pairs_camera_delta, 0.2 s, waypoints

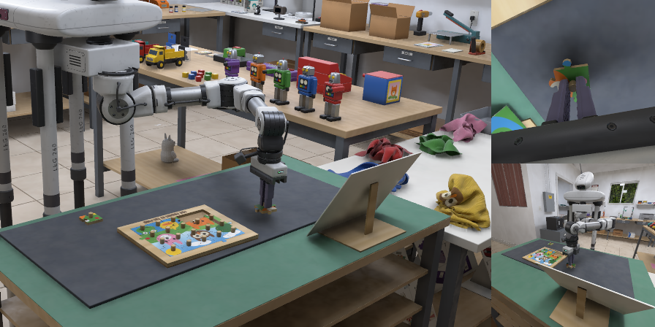R 56 106 1807, -6 95 32, -53 -30 79, 10. Base. Camera 750, 5 -94 -33

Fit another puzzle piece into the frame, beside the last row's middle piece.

position x=-69 y=-16 z=-27 rotation rx=+0.2 ry=-4.3 rz=-1.7 grip=-10 | base forward=-1 left=+0 turn_left=+0.0
